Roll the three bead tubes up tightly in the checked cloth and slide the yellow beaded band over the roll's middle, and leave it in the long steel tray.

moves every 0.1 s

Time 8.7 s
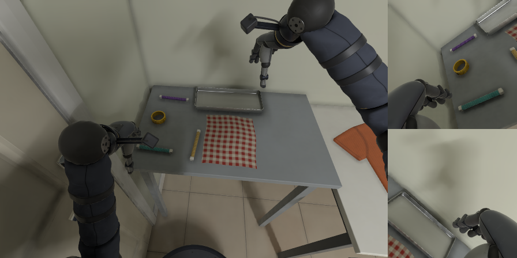C552 R548586370500600500496500600096t515488623i521606624m504606625r487607622l472604602e605577302 L459617320500600500504500400096t515512623i521394624m504394625r487393622l472396602e449634253

hold
B500500498
B500500492
B500500484
B500500475
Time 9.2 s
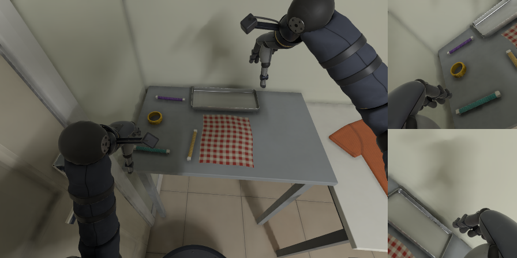C552 R548586370500600500496500600096t515488623i521606624m504606625r487607622l472604602e604577303 L459617320500600500504500400096t515512623i521394624m504394625r487393622l472396602e449634253

B500500467
R502500499 L501500500 B500500460
L501500500 B500500454
B500500447
B500500441
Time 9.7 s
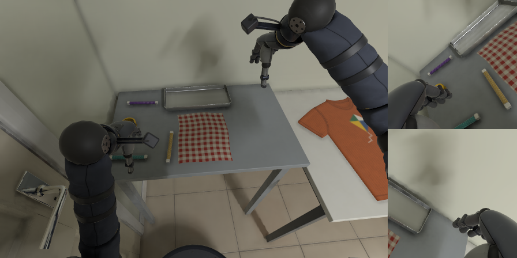C552 R548586370500600500496500600096t515488623i521606624m504606625r487607622l472604602e603577304 L459617320500600500504500400096t515512623i521394624m504394625r487393622l472396602e449634252

B500500436
R501500500 L501499500 B500500432
B500500428
B500500424
B500500421
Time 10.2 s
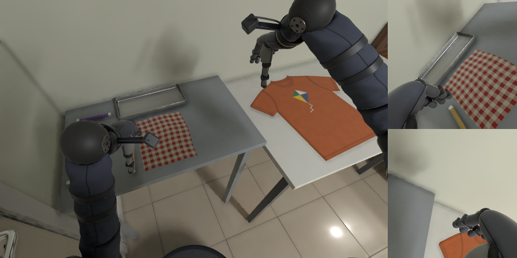C552 R549586370500600500496500600096t515488623i521606624m504606625r487607622l472604602e602577305 L459617321500600500504500400096t515512623i521394624m504394625r487393622l472396602e449634252

R500499499 B500500419
B500500418
B500500418
B500500419
B500500421
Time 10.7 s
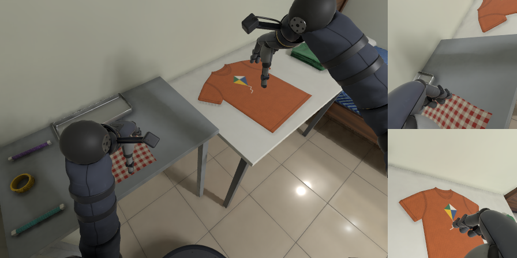C552 R548586370500600500496500600096t515488623i521606624m504606625r487607622l472604602e602577305 L459617321500600500504500400096t515512623i521394624m504394625r487393622l472396602e448634252

B500500423
B500500425
B500500429
B500500434
B500500439
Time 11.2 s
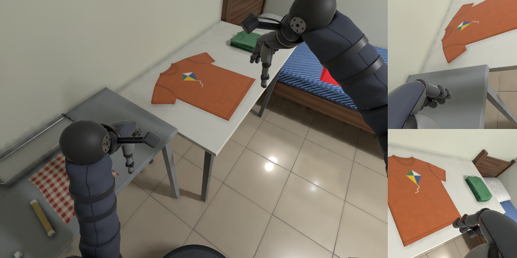C552 R548586370500600500496500600096t515488623i521606624m504606625r487607622l472604602e603577304 L459617321500600500504500400096t515512623i521394624m504394625r487393622l472396602e449634252

B500500444
B500500451
R499500500 B500500458
B500500465
B500500472
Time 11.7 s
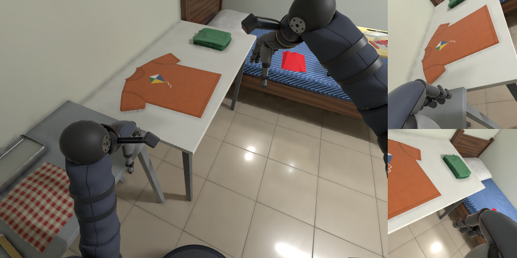C552 R548586370500600500496500600096t515488623i521606624m504606625r487607622l472604602e604577303 L459617321500600500504500400096t515512623i521394624m504394625r487393622l472396602e449634253

L499500499 B500500480
R499500500 B500500488
R498500500 L498500500 B501500495
B508500500
R499500501 B519500501
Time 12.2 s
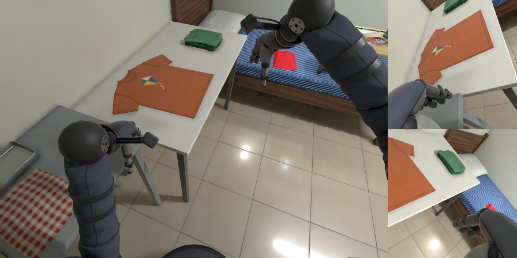C552 R548586371500600501496499600096t515488623i521606624m504606625r487607622l472604602e605578302 L459616321500600501504501400096t515512623i521394624m504394625r487393622l472396602e449634254

B532500501
B543500501
B552500501
B558500500
B562500500
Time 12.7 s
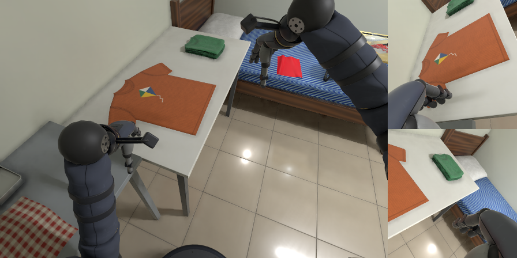C552 R548586370500600500496500600096t515488623i521606624m504606625r487607622l472604602e605577299 L459617320500600500504500400096t515512623i521394624m504394625r487393622l472396602e450634250

B562500500
B560500500
B556500500
B549500501
B539500501
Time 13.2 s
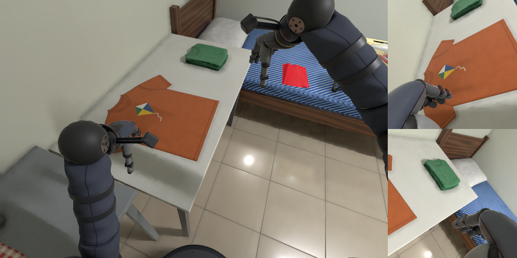C552 R548587370500600500496500600096t515488623i521606624m504606625r487607622l472604602e605577299 L459617320500600500504500400096t515512623i521394624m504394625r487393622l472396602e450634250

L500499497 B527500500
B514500500
B504500502
B500500507
B499500515
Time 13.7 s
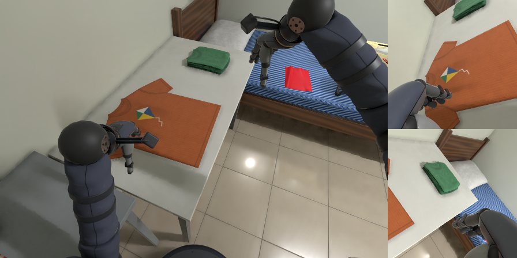C552 R548586371500600500496500600096t515488623i521606624m504606625r487607622l472604602e605577302 L459616321500600500504500400096t515512623i521394624m504394625r487393622l472396602e449634254

B500500523
R498501502 B500500531
B500500539
L499500499 B500500546
B500500551
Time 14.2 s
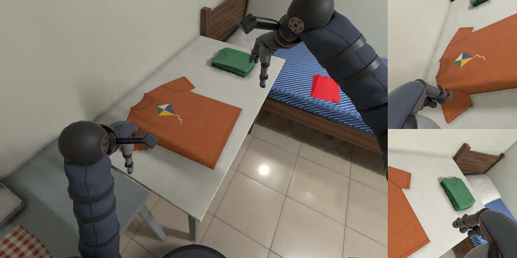C552 R548586370500600500496500600096t515488623i521606624m504606625r487607622l472604602e606577300 L459617320500600500504500400096t515512623i521394624m504394625r487393622l472396602e450634254

R499499500 B500500557
R499500501 L499500500 B500500563
B500500568
B500500572
R499499499 B500500575
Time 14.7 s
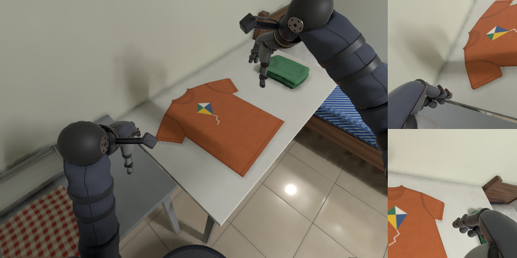C552 R548586371500600500496500600096t515488623i521606624m504606625r487607622l472604602e607577299 L459617320500600500504500400096t515512623i521394624m504394625r487393622l472396602e450634255

B500500578
B500500580
B500500581
B500500582
B500500582
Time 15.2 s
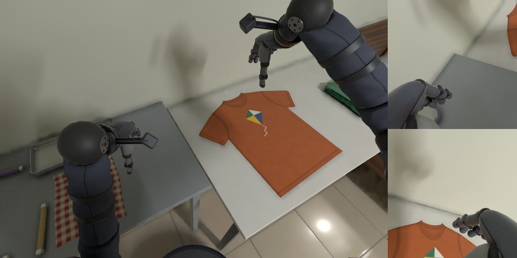C552 R547586370500600500496500600096t515488623i521606624m504606625r487607622l472604602e607577299 L459617320500600500504500400096t515512623i521394624m504394625r487393622l472396602e450634255

B500500581
B500500579
B500500576
B500500572
B500500568
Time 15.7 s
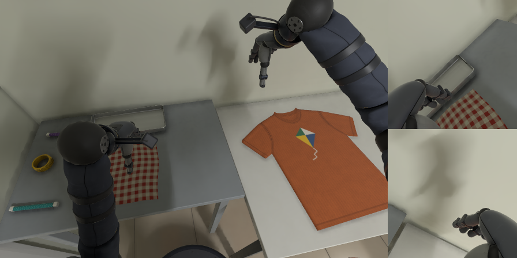C552 R547586371500600500496500600096t515488623i521606624m504606625r487607622l472604602e606577300 L459617320500600500504500400096t515512623i521394624m504394625r487393622l472396602e450634254

B500500564
B500500559
B500500552
B500500546
R501500499 B500500539
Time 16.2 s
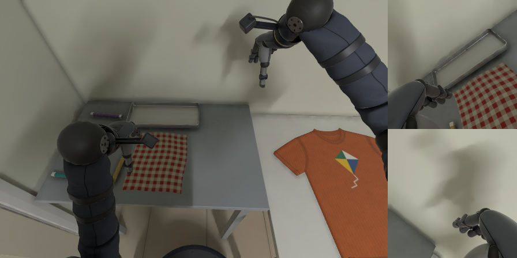C552 R547586370500600500496500600096t515488623i521606624m504606625r487607622l472604602e606577301 L459617320500600500504500400096t515512623i521394624m504394625r487393622l472396602e450634254

L501500500 B500500532
B500500524
R501500500 B500500517
R502500500 L501500500 B500500509
hold
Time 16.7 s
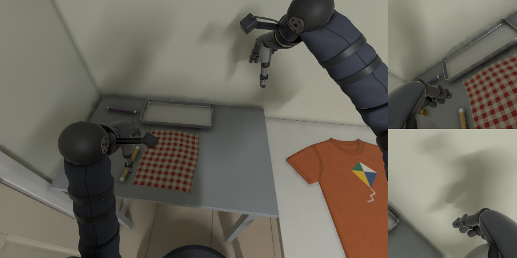C552 R548586370500600500496500600096t515488623i521606624m504606625r487607622l472604602e605577302 L459617320500600500504500400096t515512623i521394624m504394625r487393622l472396602e450634253

hold
hold
hold
hold
R500502500 L500502500
R500509500e500509500 L500509500e500509500
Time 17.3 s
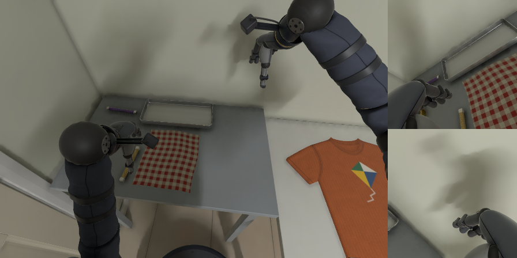C552 R548587371500600500496500600096t515488623i521606624m504606625r487607622l472604602e605577302 L459617321500600500504500400096t515512623i521394624m504394625r487393622l472396602e449634253

R500517500e500517500 L500517500e500518501
R500520500e500521501 L500520500e500521502
R500517500e500519501 L500518500e500519502
R500512500e500513501 L500512500e500513501
hold
